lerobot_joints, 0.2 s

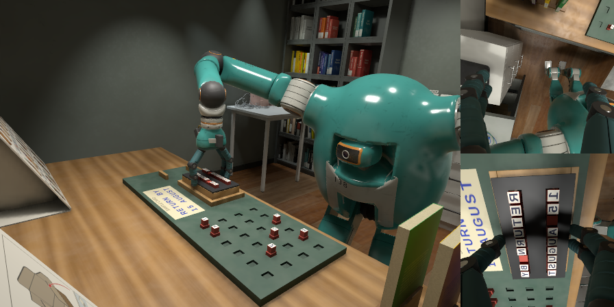R joints 140 103 -116 128 -80 75 60, 399 -332 58, -1 -1 -100, -98 20 0, 88, tips 0 -54 146, 12 51 147, -12 51 147. L joints 150 97 -72 118 -46 115 -26, 329 277 321, 0 -1 -100, -1 -100 1, 126, tips 0 75 145, 12 -74 147, -12 -74 147. Torso joints 366. Base. Camera 1002 219 376, -75 -60 -29, -63 77 4
{"right_j1.pos": 140.2, "right_j2.pos": 102.5, "right_j3.pos": -116.1, "right_j4.pos": 128.0, "right_j5.pos": -80.4, "right_j6.pos": 75.3, "right_j7.pos": 60.4, "right_grip.pos": 69, "right_thumb_x.pos": 0.0, "right_thumb_y.pos": -53.8, "right_thumb_z.pos": 145.6, "right_index_x.pos": 11.5, "right_index_y.pos": 50.8, "right_index_z.pos": 146.6, "right_middle_x.pos": -11.5, "right_middle_y.pos": 51.0, "right_middle_z.pos": 146.8, "left_j1.pos": 150.2, "left_j2.pos": 96.6, "left_j3.pos": -72.5, "left_j4.pos": 118.1, "left_j5.pos": -46.3, "left_j6.pos": 114.8, "left_j7.pos": -25.6, "left_grip.pos": 100, "left_thumb_x.pos": 0.0, "left_thumb_y.pos": 75.1, "left_thumb_z.pos": 145.4, "left_index_x.pos": 11.5, "left_index_y.pos": -74.0, "left_index_z.pos": 146.5, "left_middle_x.pos": -11.5, "left_middle_y.pos": -74.1, "left_middle_z.pos": 146.5, "t1.pos": 366.2, "forward.pos": 0.0, "left.pos": 0.0, "turn_left.pos": 0.0}

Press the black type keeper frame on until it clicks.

{"right_j1.pos": 140.6, "right_j2.pos": 102.5, "right_j3.pos": -115.6, "right_j4.pos": 127.8, "right_j5.pos": -79.8, "right_j6.pos": 76.1, "right_j7.pos": 60.3, "right_grip.pos": 58, "right_thumb_x.pos": 0.0, "right_thumb_y.pos": -45.0, "right_thumb_z.pos": 145.7, "right_index_x.pos": 11.5, "right_index_y.pos": 41.6, "right_index_z.pos": 146.5, "right_middle_x.pos": -11.5, "right_middle_y.pos": 44.7, "right_middle_z.pos": 147.0, "left_j1.pos": 150.2, "left_j2.pos": 96.6, "left_j3.pos": -72.5, "left_j4.pos": 118.1, "left_j5.pos": -46.3, "left_j6.pos": 114.8, "left_j7.pos": -25.6, "left_grip.pos": 100, "left_thumb_x.pos": 0.0, "left_thumb_y.pos": 75.2, "left_thumb_z.pos": 145.4, "left_index_x.pos": 11.5, "left_index_y.pos": -74.0, "left_index_z.pos": 146.5, "left_middle_x.pos": -11.5, "left_middle_y.pos": -74.1, "left_middle_z.pos": 146.5, "t1.pos": 366.3, "forward.pos": 0.1, "left.pos": 0.0, "turn_left.pos": 0.0}
